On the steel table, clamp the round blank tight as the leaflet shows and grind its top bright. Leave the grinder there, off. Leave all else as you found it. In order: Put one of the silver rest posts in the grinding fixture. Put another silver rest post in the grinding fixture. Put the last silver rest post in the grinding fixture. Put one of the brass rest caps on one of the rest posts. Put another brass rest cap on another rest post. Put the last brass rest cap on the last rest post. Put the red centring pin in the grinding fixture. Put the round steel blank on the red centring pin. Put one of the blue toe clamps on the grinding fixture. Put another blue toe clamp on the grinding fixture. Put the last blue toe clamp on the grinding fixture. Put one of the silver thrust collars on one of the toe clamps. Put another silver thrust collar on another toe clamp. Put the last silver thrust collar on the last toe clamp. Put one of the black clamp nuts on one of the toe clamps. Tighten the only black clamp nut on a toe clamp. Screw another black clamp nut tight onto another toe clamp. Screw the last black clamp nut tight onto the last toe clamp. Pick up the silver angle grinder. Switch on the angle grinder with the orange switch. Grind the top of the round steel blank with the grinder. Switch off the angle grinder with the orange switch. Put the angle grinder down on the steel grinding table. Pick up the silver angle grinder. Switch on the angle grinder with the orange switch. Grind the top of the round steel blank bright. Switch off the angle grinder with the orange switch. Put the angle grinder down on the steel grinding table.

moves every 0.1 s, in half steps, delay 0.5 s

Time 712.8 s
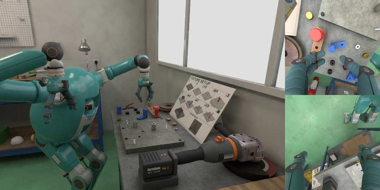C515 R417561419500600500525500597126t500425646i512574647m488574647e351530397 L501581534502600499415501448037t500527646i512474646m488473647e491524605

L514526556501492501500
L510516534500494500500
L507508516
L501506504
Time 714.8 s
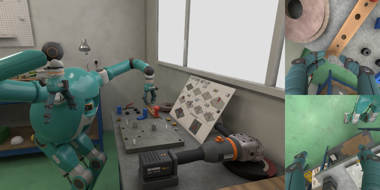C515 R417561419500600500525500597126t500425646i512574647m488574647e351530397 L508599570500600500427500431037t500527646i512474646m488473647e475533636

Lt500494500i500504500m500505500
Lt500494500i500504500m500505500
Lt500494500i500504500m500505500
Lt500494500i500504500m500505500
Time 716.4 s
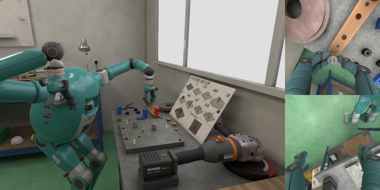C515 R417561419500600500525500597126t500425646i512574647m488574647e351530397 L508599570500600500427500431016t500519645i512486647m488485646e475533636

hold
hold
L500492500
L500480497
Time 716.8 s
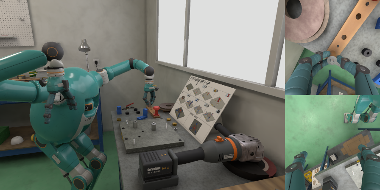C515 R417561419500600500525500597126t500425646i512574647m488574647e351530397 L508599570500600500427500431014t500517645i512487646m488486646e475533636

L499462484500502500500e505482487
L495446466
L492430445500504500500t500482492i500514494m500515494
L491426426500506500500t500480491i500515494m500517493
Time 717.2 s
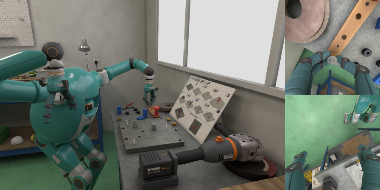C515 R417561419500600500525500597126t500425646i512574647m488574647e351530397 L508599570500600500427500431014t500517645i512487646m488486646e475533636

L488438412500506500500t500478489i500517492m500518492
L486456401500506500500t500477488i500518492m500519491
L484476393500508500500t500477489e542478408
L485490388500508500500e538480401
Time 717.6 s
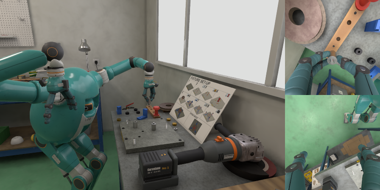C515 R417561419500600500525500597126t500425646i512574647m488574647e351530397 L508590565500600500426500432014t500517645i512487646m488486646e476530634

L485498385500506500500
L485500385500506500500
L485500385500508500500
L485500385497508500500e510496391
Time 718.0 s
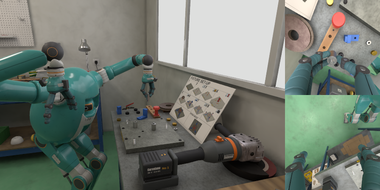C515 R417561419500600500525500597126t500425646i512574647m488574647e351530397 L505578545500600500423500436013t500517644i512487646m488487646e485525619

L483500386497508500500e501496391
L483498386499506499500e493498391
L485500385499506499500
L485502385499508499500
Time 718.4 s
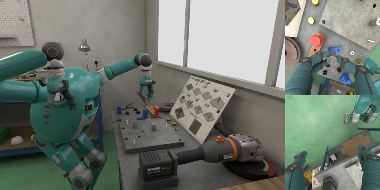C515 R417561419500600500525500597126t500425646i512574647m488574647e351530397 L502577520500600501420500440013t500517644i512487646m488487646e492522596

L485502388499508499500
L486508395499506499500
L487522408499506499500
L488536418499506499500
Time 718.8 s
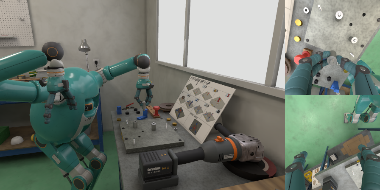C515 R417561419500600500525500597126t500425646i512574647m488574647e351530397 L498578491500600501416500445013t500517644i512487646m488487646e492523565

L492544428499506501500
L493542438
L494530453499502499500
L497516470
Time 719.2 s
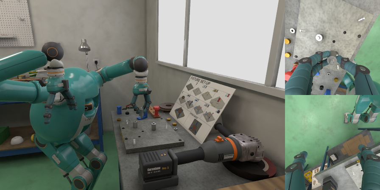C515 R417561419500600500525500597126t500425646i512574647m488574647e351530397 L495579471500600501414500449013t500517644i512487646m488487646e487525547

L500508486499502499500
L502506496
Lm500520490
L500500500
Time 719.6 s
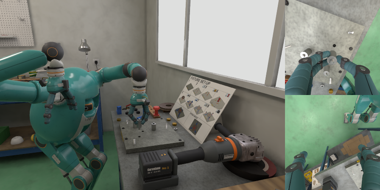C515 R417561419500600500525500597126t500425646i512574647m488574647e351530397 L493588456499600500412499452013t500517644i512487646m488487646e477533529

hold
hold
L500502500501500499500
L500506500503500497500
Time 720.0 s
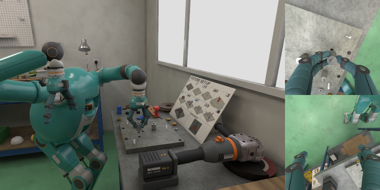C515 R417561419500600500525500597126t500425646i512574647m488574647e351530397 L493590453500600500412500453013t500517644i512487646m488487646e474535524

L500510500503500494500
L500512500503500494500
L500514500503500497500
L500516500
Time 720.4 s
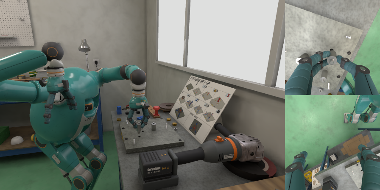C515 R417561419500600500525500597126t500425646i512574647m488574647e351530397 L493590453500600500412500453013t500517644i512487646m488487646e474535525

L500520500
L500522500
L500520500
L500516500
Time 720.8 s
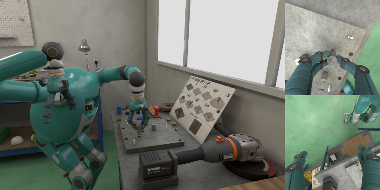C515 R417561419500600500525500597126t500425646i512574647m488574647e351530397 L493592453503600502412504453013t500517644i512487646m488487646e473536524

L500510500
hold
hold
Lt500483493i500513495m500516494
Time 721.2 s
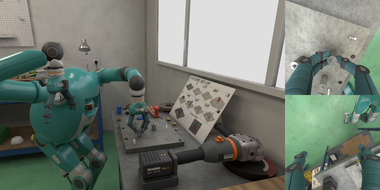C515 R417561419500600500525500597126t500425646i512574647m488574647e351530397 L493597453503600503412504453013t500517644i512487646m488487646e473538523

Lt500494498i500505498m500506498
Lt500501500i500499500m500499500
Lt500502500i500498500m500498500
Lt500503500i500497500m500497500
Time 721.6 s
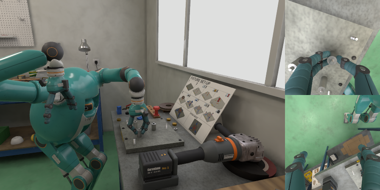C515 R417561419500600500525500597126t500425646i512574647m488574647e351530397 L493598453503600503412504453013t500517644i512487646m488487646e474539523

L500504500t500504500i500496500m500496500
Lt500508500i500490500m500491500
Lt500506501
Lt500503501i500494500
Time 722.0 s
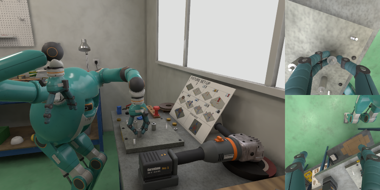C515 R417561419500600500525500597126t500425646i512574647m488574647e351530397 L493598453503600503412504453016t500518645i512485646m488485646e474539524

hold
L500498500
L500490500
L500478503500498500500
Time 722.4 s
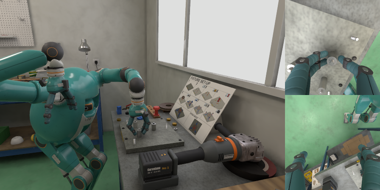C515 R417561419500600500525500597126t500425646i512574647m488574647e351530397 L493599453503600503412504453031t500526645i512477647m488477646e474540523

L505460514500492500500
L511444529500486500500t500502500i500498500m500498500
L528446550500474500500
L549460569499462501500
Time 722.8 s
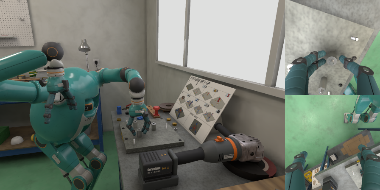C515 R417561419500600500525500597126t500425646i512574647m488574647e351530397 L493599453503600503412504453034t500526646i512475647m488475647e474540523

L567478580499456501500e549478575
L578494583500452503500e542488570
L586500581500452503500e535496566
L590502577499452501500
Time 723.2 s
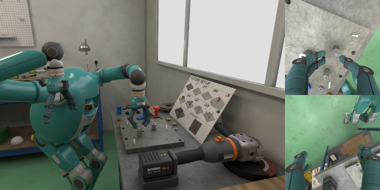C515 R417561419500600500525500597126t500425646i512574647m488574647e351530397 L495589457503600503416504446035t500527646i512474647m488474647e476535527

L589504573499452501500
L587510569499454501500
L581522559499458499500
L571534549499464499500
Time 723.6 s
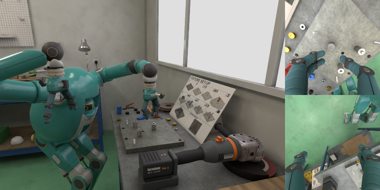C515 R417561419500600500525500597126t500425646i512574647m488574647e351529397 L510585475501600502439503421038t500528646i512473647m488473647e486529542

L563544540500468500500
L557546534500472500500
L539534524499480499500
L524518513499486499500
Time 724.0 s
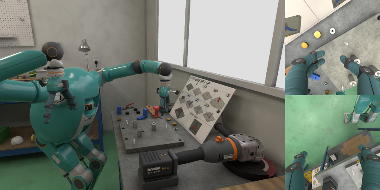C515 R417561419500600500525500597126t500425646i512574647m488574647e351530397 L529587491500600501471501404038t500528646i512473647m488473647e491531553

L513508507
L504506502
hold
hold
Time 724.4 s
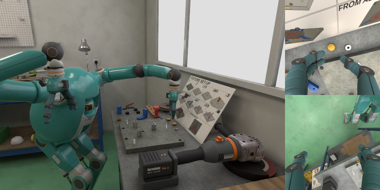C515 R417561419500600500525500597126t500425646i512574647m488574647e351530397 L543596499499600500493500400038t500528646i512473647m488473647e494538555

L499500499
hold
hold
L500512497
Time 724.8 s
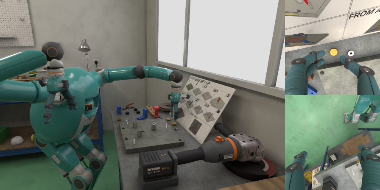C515 R417561419500600500525500597126t500425646i512574647m488574647e351530397 L545598500500600500498500400038t500528646i512473647m488473647e494540555

L499524496
L499538496
L500546497501500499500
L500538497
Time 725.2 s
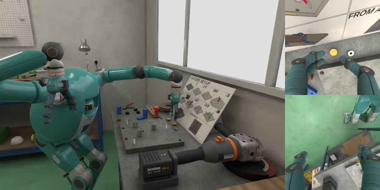C515 R417561419500600500525500597126t500425646i512574647m488574647e351530397 L545598500500600500497500400038t500528646i512473647m488473647e494540555

L499524499
L500510500
hold
hold
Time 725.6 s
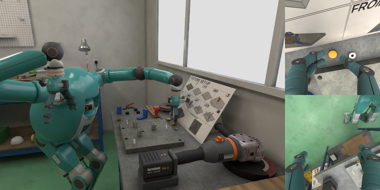C515 R417561419500600500525500597126t500425646i512574647m488574647e351530397 L545604499500600500497500400038t500528646i512473647m488473647e494542554

Lt500495500i500505500m500505500
hold
Lt500495500
Lt500494500i500505500m500505500
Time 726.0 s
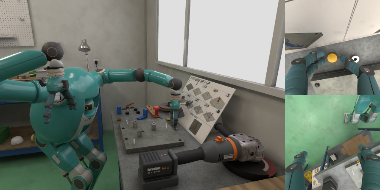C515 R417561419500600500525500597126t500425646i512574647m488574647e351530397 L545608499501600500497500400038t500528646i512473646m488473646e494545554

Li500505500m500505500
Lt500494500i500505500
Lt500494500i500505500m500505500
Lt500494500i500505500m500505500
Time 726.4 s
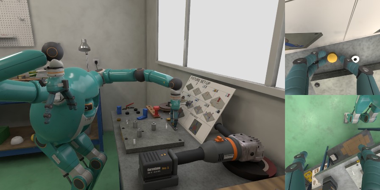C515 R417561419500600500525500597126t500425646i512574647m488574647e351530397 L545608499501600500497500400031t500525646i512477646m488477646e494545554

Lt500499500i500499500m500505500
Lt500493497i500504498m500503498
Lt500484493i500512496m500510496
Lt500475488i500519493m500516493
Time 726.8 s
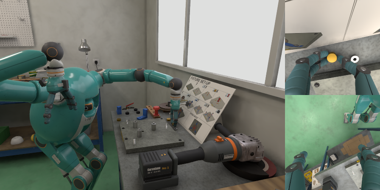C515 R417561419500600500525500597126t500425646i512574647m488574647e351530397 L545608499501600500497500400021t500520646i512481647m488482646e494545554

Lt500475487i500520492m500518492
Lm500518492
Lt500476488
Li500520492
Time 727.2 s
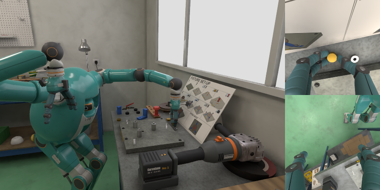C515 R417561419500600500525500597126t500425646i512574647m488574647e351530397 L545608499501600500497500400018t500518646i512482646m488484646e494545554

hold
hold
L500496500
L499486501
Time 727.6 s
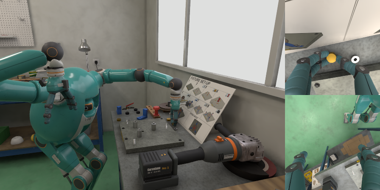C515 R417561419500600500525500597126t500425646i512574647m488574647e351530397 L545608499501600500497500400015t500516645i512483646m488484646e494545554

L493462498500504500500
L487438495500508500500
L475418491499514501500
L465408486499520501500
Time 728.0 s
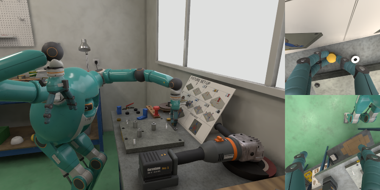C515 R417561419500600500525500597126t500425646i512574647m488574647e351530397 L545608499501600500497500400015t500516645i512483646m488484646e494545554

L454414483500524500500
L438432479500526500500
L420460471501532501500e491460511
L406484468501536501500
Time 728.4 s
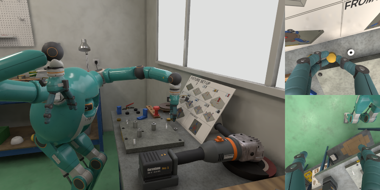C515 R417561419500600500525500597126t500425646i512574647m488574647e351530397 L542599499501600500493500400015t500516645i512483646m488484646e494541555

L400496465500536500500
L399498463500536500500
L398500465500536500500
L399504463499536501500
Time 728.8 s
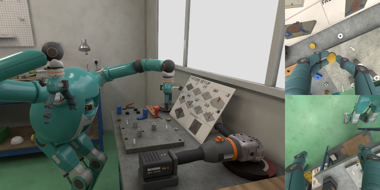C515 R417561419500600500525500597126t500425646i512574647m488574647e351530397 L528581493500600500471500404015t500516645i512483646m488484646e492528558

L410510467499534501500t500477489m500519492
L424516473501528501500
L447514482501520501500
L468508489499512501500
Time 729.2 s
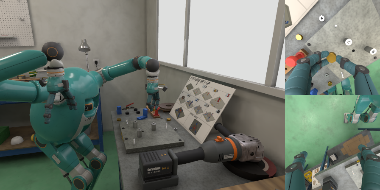C515 R417561419500600500525500597126t500425646i512574647m488574647e351530397 L509581486501600500449501414015t500516645i512483646m488484646e491525559

L485506495
hold
L501502499
L501502499
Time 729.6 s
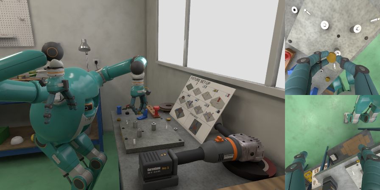C515 R417561419500600500525500597126t500425646i512574647m488574647e351530397 L490583479501600500430501429015t500516645i512483646m488484646e490524554

hold
hold
hold
L499504501500500497500
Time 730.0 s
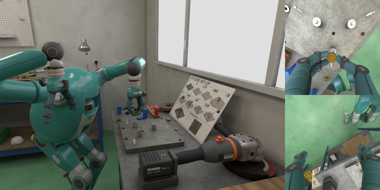C515 R417561419500600500525500597126t500425646i512574647m488574647e351530397 L487584478501600499428500431015t500516645i512483646m488484646e489525553

L497510500500500494500
L496516498502500493500
L494520497503500492500
L496520498502500493500
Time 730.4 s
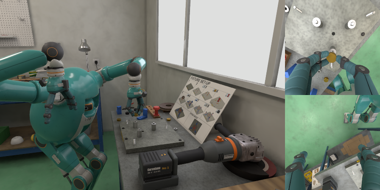C515 R417561419500600500525500597126t500425646i512574647m488574647e351530397 L488585478501600499428500431015t500516645i512483646m488484646e489525553

L499518499499500496500
L500518500
L501518501
L500516500
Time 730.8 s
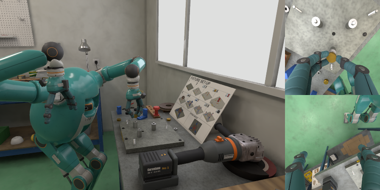C515 R417561419500600500525500597126t500425646i512574647m488574647e351530397 L487587478505600500428503431015t500516645i512483646m488484646e489525552

L500514500
L500508500
L500504500
hold
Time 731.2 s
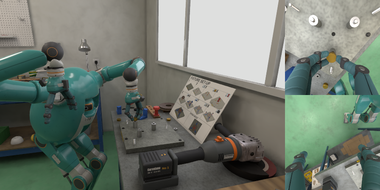C515 R417561419500600500525500597126t500425646i512574647m488574647e351530397 L487592478508600500428505431015t500516645i512483646m488484646e489527552

hold
Lt500488495i500511496m500510496
Lt500501500i500501500m500501500
Lt500501500i500499500m500499500
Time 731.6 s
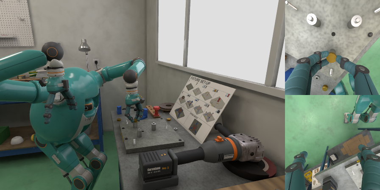C515 R417561419500600500525500597126t500425646i512574647m488574647e351530397 L487593478508600500428505431015t500516645i512483646m488484646e490528552

Lt500502500i500497500m500497500
Lt500503500i500496500m500496500
Lt500507500i500493500m500493500
Lt500507500m500494500
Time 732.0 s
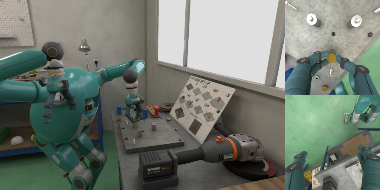C515 R417561419500600500525500597126t500425646i512574647m488574647e351530397 L487593478508600500428505431016t500516645i512483646m488484646e490528551

Li500496500
hold
hold
L500494500
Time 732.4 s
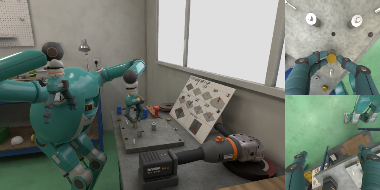C515 R417561419500600500525500597126t500425646i512574647m488574647e351530397 L487594478507600500428505431023t500520645i512479647m488480646e490528551

L500486500e496488498
L508472506500498500500e496478507
L521454516500492500500
L540446531501482501500t500502500i500499500m500498500
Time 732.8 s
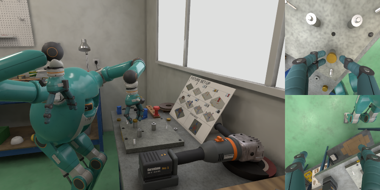C515 R417561419500600500525500597126t500425646i512574647m488574647e351530397 L487594478507600500428505431034t500526645i512474647m488475646e490528551

L561452547500474503500
L578466559498468504500
L587484566498464504500i500499500
L593496569500462503500
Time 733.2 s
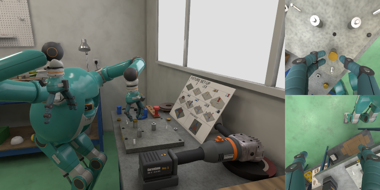C515 R417561419500600500525500597126t500425646i512574647m488574647e351529397 L489588479508600500430505429034t500526645i512474647m488475646e489524553

L594500570500462503500
L592502570500462503500
L589508567500464503500
L578522559499468501500
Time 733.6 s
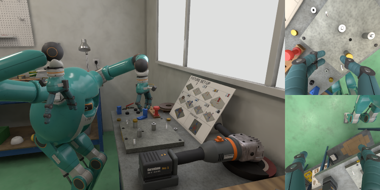C515 R417561419500600500525500597126t500425646i512574647m488574647e351529397 L502580490505600501445503417037t500528645i512474647m488473646e491522562

L562540548499472501500
L549556537499476501500e507522519
L537566528499480501500e508528512
L526558519500486500500
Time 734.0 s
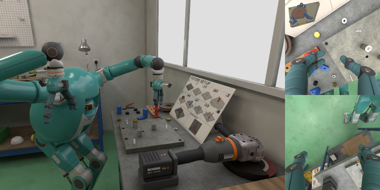C515 R417561419500600500525500597126t500425646i512574647m488574647e351529397 L524581507501600501474502403038t500528645i512473647m488473646e495525575

L518540513500490500500
L510518507
L503510503
L500506500
